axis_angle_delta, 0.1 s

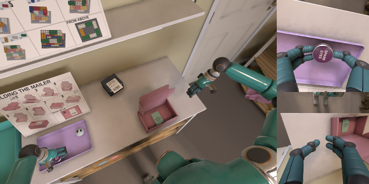R 420 -320 161, -2 34 -94, -2 94 34, 15, tips 0 -17 146, 12 15 146, -12 15 146. L 434 529 25, 0 0 -100, -12 99 0, 43, tips 0 32 129, 12 -28 130, -12 -29 130. Base. Camera 185 129 891, 45 -19 -87, -41 -91 -1

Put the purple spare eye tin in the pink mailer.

right position: 0.0 0.0 -0.1; rotation: 0.03 0.99 -0.10 0.1; gripper: 1.5; thumb: 0.0 0.0 0.0; index: 0.0 0.0 0.0; middle: 0.0 0.0 0.0
left position: 0.0 0.0 0.3; rotation: -0.53 0.85 -0.04 0.1; gripper: 2.9; thumb: 0.0 -0.5 -0.2; index: 0.0 0.5 -0.1; middle: 0.0 0.4 -0.1
base: 0.0 0.0 0.0
